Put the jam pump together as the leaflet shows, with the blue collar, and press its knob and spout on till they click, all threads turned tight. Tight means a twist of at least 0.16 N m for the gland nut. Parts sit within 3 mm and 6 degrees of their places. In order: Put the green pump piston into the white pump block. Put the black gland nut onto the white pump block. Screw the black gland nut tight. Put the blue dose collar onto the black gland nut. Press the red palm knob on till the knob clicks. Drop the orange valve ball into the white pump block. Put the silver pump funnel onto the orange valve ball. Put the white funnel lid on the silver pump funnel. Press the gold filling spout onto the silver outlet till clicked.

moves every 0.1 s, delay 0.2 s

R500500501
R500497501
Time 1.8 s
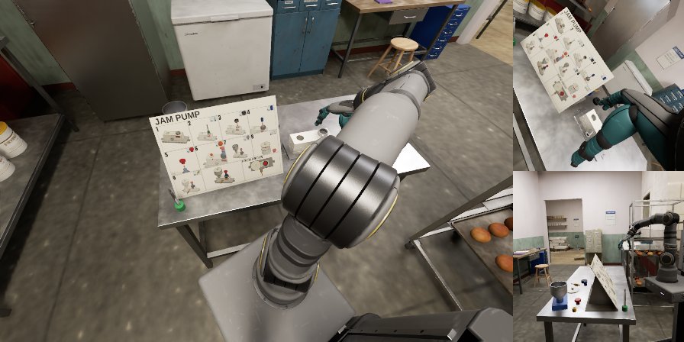C553 R551595355500600500444500583081t513490603i518589604m503590605e520540274 E466553

R500490501e500491500
R499481501e500482500
R499474501e500475500
R500473501e500474500
R500477500e500474500
R500485500e500481500
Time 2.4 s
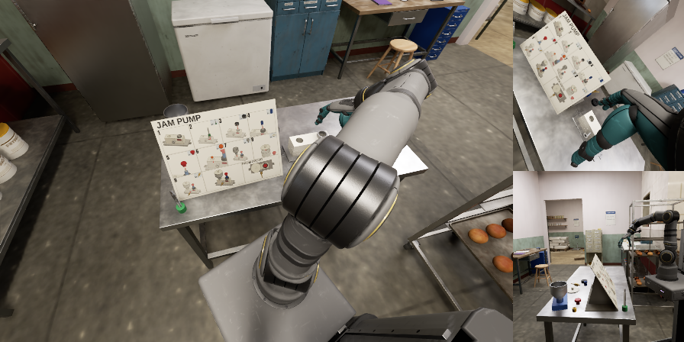C553 R551595355500600500444500583081t513490603i518589604m503590605e520540274 E466553

hold
hold
hold
hold
B501497494
B503492480
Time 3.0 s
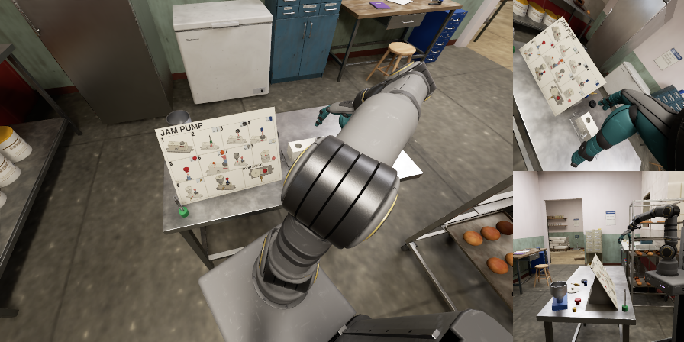C553 R551596355500600500444500583081t513490603i518589604m503590605e520540274 E466553

B506485463
B508478448
B510474438
B510472434
B510472435
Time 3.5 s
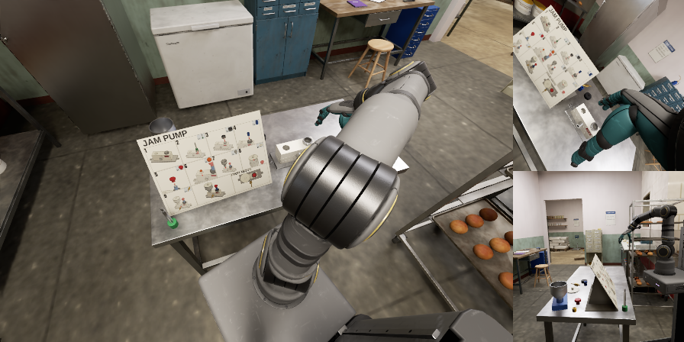C553 R551595355500600500444500583081t513490603i518589604m503590605e520540275 E466553

R500500501 B509475441
B507481453
B505487469
B502494486
hold
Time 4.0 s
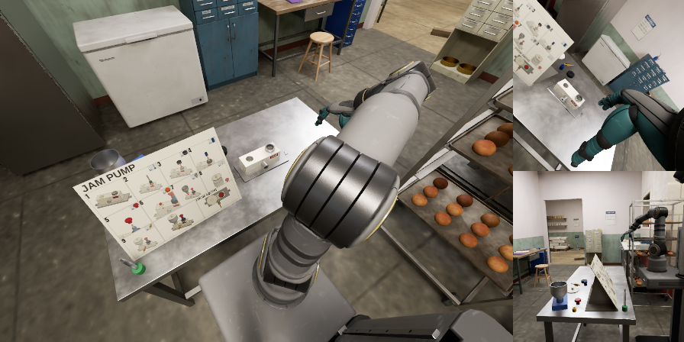C553 R551596355500600500444500583081t513490603i518589604m503590605e519540274 E466553

hold
hold
hold
E502500
E519498
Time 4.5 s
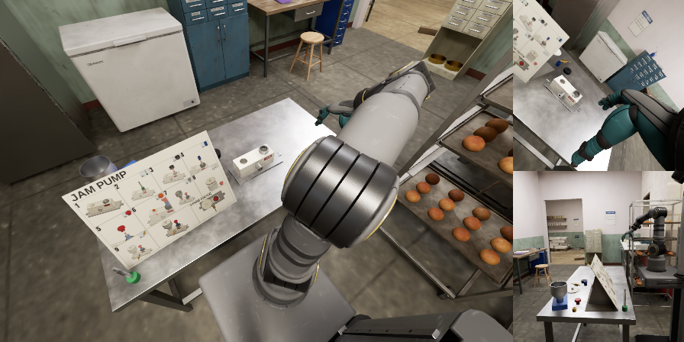C553 R551596355500600500444500583081t513490603i518589604m503590605e520540275 E466553

E548496
E581493
E604491
E610490
E596492
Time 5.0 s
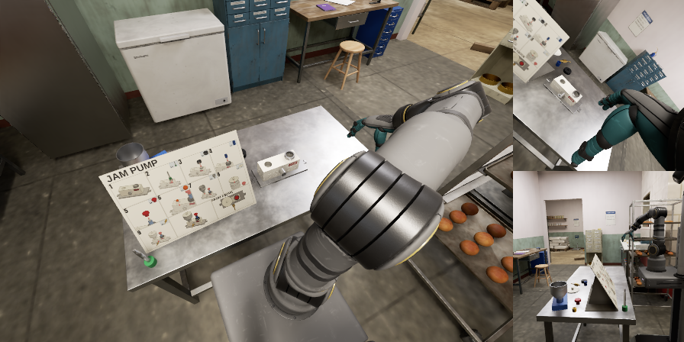C552 R577596341500600500463500593081t513490603i518589604m503590605e529541269 E478552

E565494
hold
hold
hold
hold
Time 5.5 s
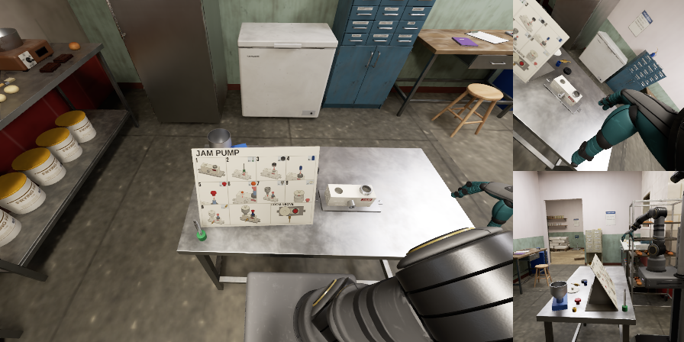C550 R615597301500600500502500600081t513490603i518589604m503590605e543542254 E502550

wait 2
R494502503500497500500t500501501i500499501m500498500
R486505506500493500500t500507501i500493501m500493500
R471510510500488500500t500511501i500488501m500488500
R458515514500485500500t500514501i500490500m500488500
R447518517500484500500t500512500i500494499m500488500
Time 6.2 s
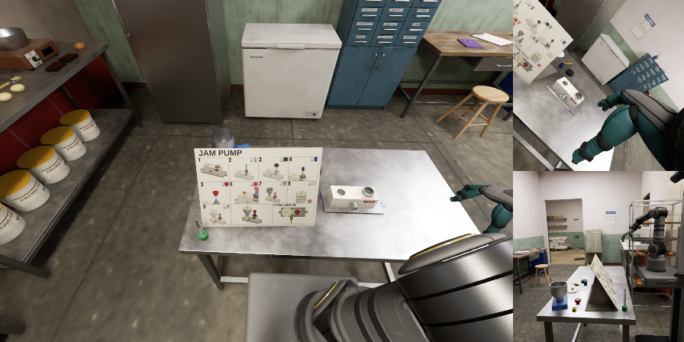C550 R613598301500600500498500600078t513494604i518583606m503585605e543542253 E502550

R441519519500483500500t500512500i500493499m500488500
R439519520500483500500t500512500i500490500m500488500
R439519521500483501500t500510500i500489500m500489500
R439518521500484501500t500504500i500493500m500495500
R439517522500485501500t500503500i500495500m500497500
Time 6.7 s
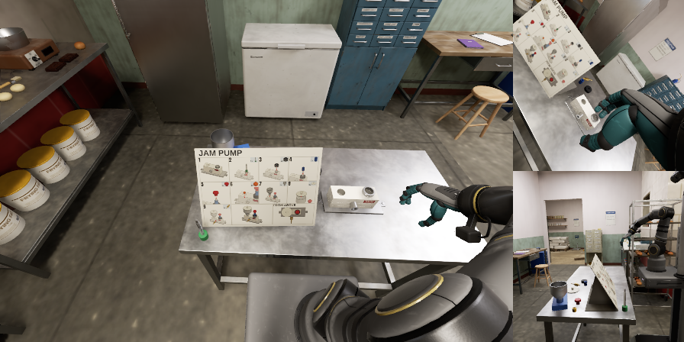C550 R589606308501600500474500596042t513513605i518568606m503566605e534543245 E502550

R440516524500485501500
R441516527500485501500t501512498i500492499m500495499
R443515531500486501500t500502499i500497499m500499499
R444514534500487500500t500499500i500501500m500501500e506497509
R443514533500488500500m500502501
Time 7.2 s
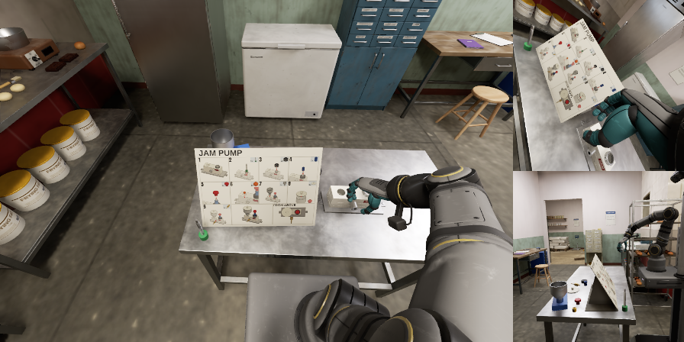C550 R562613319500600500452500588025t513522604i518558605m504559605e531545239 E502550

R441513529500488501500
R438512523501488501500
R436511517501488501500
R435512511501489501500
R434512506501489501500
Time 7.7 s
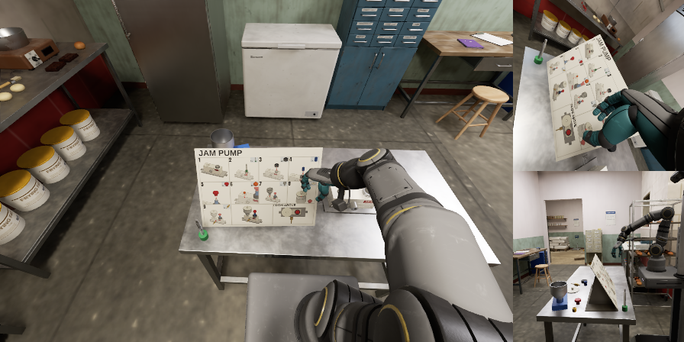C550 R536619331501600499436501577030t513518604i518561605m503561606e534543243 E502550

R435512500500489501500
R435512494500488501500
R436513488500487501500
R436514485500486501500
R437515486500486501500
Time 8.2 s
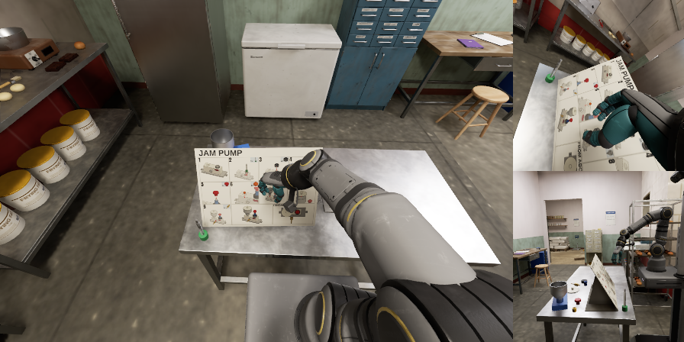C550 R508625331501600500424501565030t513518604i518561605m503561606e536542247 E502550

R436516490500485501500
R436517494500485502500
R435517496500484502500
R434517498500484502500
R435518498500484501500
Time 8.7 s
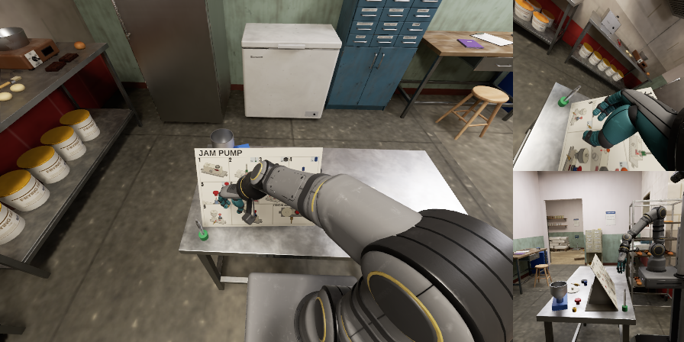C550 R480633325501600500411501546030t513518604i518561605m503561606e537542258 E502550

R442517498500484501500
R452516499501486501500
R470515499501490501500
R486513500500495501500
R497509501500498501500
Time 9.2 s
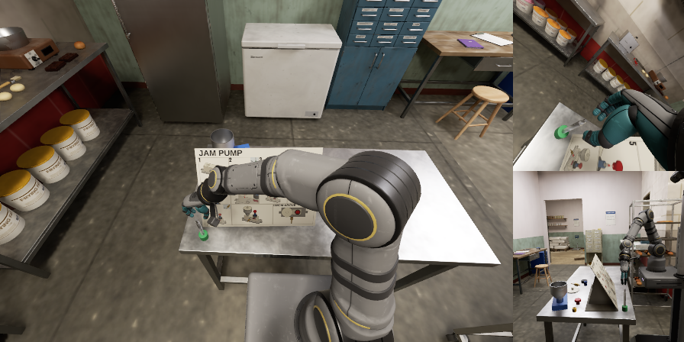C550 R455640324501600500403501524030t513518604i518561605m503561606e532547280 E502550

hold
hold
R501500500
hold
hold
hold
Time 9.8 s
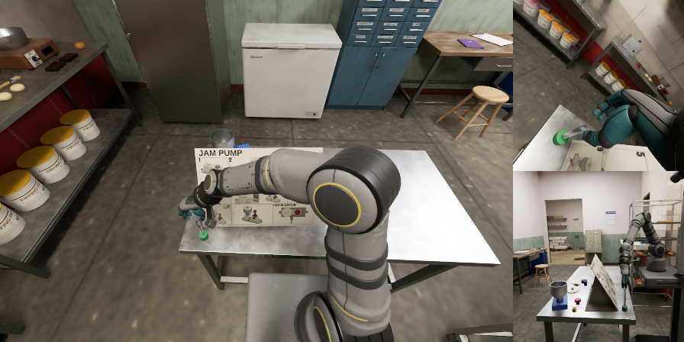C550 R453643324500600500402500521030t513518604i518561605m503561606e530549285 E502550

hold
hold
R502499501
hold
hold
R501499501
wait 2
R500507500t500503500i500497500m500497500
R500515500t500505499i500497499m500498499
R500522500t500502500i500498500m500497500
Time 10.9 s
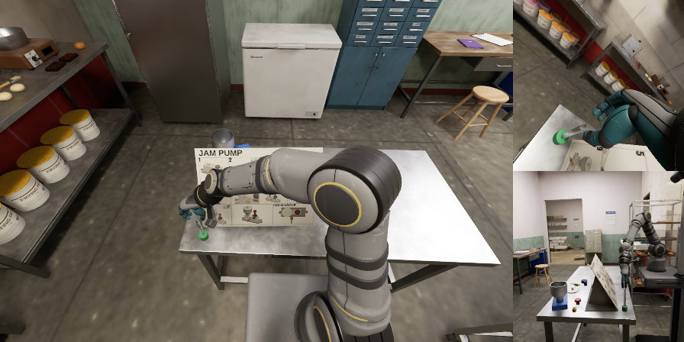C550 R453643324500600500402500521030t513518604i518561605m503561606e530549285 E502550

R500524501t500504499i500497499m500498499
R501522501t501509498i500494499m500497499
R501517500t500501500i500499500m500499500
R501510500t500497501i500502501m500501501
Ri500503501
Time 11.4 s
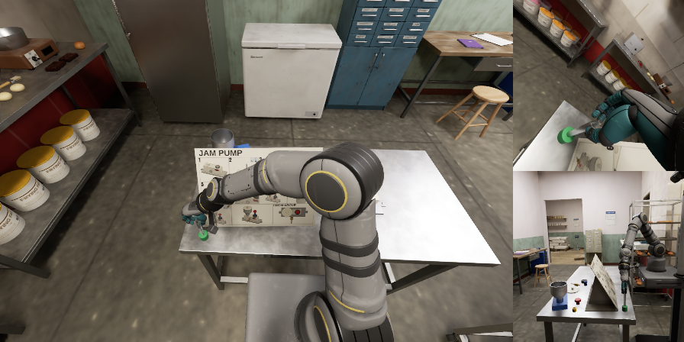C550 R453653324500600500402500521017t513526603i518555604m504557604e529553291 E502550

R501501500
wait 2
Rt500505501i501496501m500496501
hold
Rt500506500m500496500
Rt500507500i500496500m500495500
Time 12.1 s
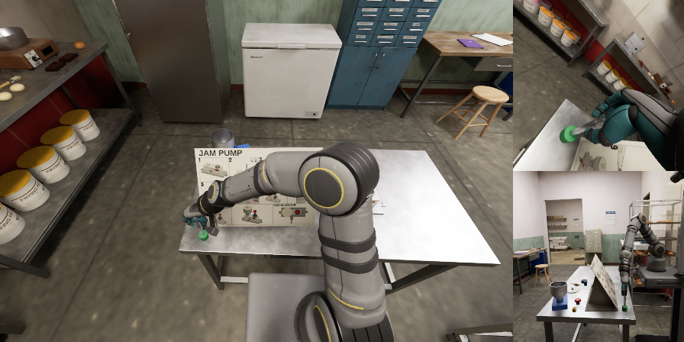C550 R453655324500600500402500521022t513522605i518557606m503557606e529554293 E502550

Rt500505499i499495499m500495499
Ri499495499m500494499
Ri499495499
Rt500503500i500495500m500495499
Rt500506499m500494499
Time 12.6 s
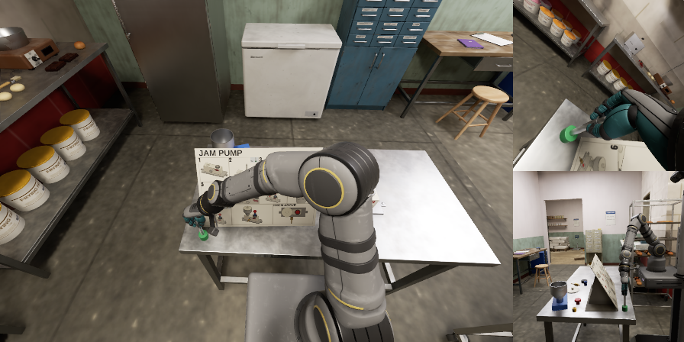C550 R453655324500600500402500521008t513530605i518550606m503550606e529554293 E502550

Rt500509498i500494499m500494498
Rt500511497i500496498m500494497
Ri500500499
Rt499510497i500503500m501496497
R501499500
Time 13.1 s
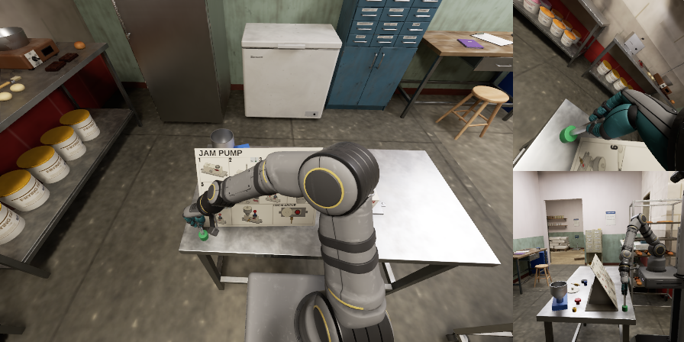C550 R453655324500600500402500521004t513530605i518547606m503547606e529554293 E502550

R501496500t498501499i499497499m501499499
R501492500t497500499i499493498
R501491500m500496498
R501492500t498503498m500494498
Rt499507498m500494498
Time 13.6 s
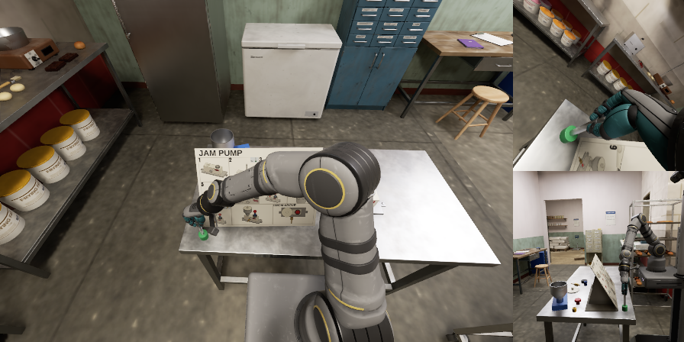C550 R453654324500600500402500521006t512530605i518548606m504549606e529554292 E502550

R501497501t500510497m500494498
hold
hold
hold
R501489500
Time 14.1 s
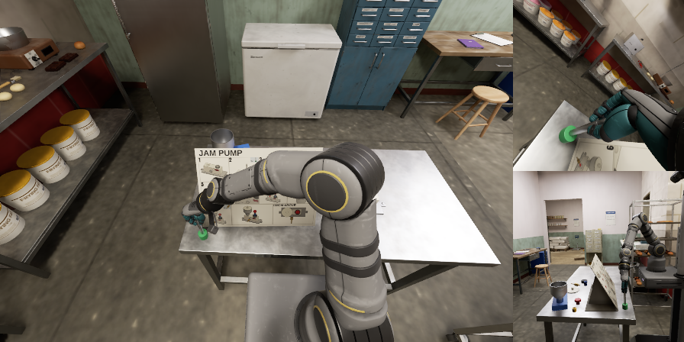C550 R453652324500600500402500521005t511529605i518546605m503547606e529553291 E502550

R501477499
R502461499500501500500
R507451499500503500500
R521449501500508500500
R538455501499512500500
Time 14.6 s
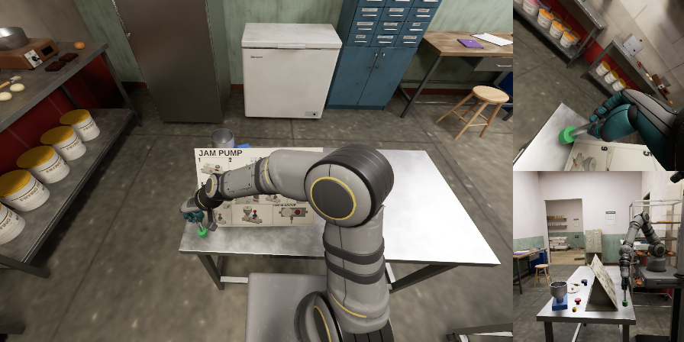C550 R453645323500600500402500521005t511529604i518546605m503547606e530550286 E502550

R553467501499515500500
R562479502499517500500
R567489503500519500500
R568495504500520500500
R567498510500520499500
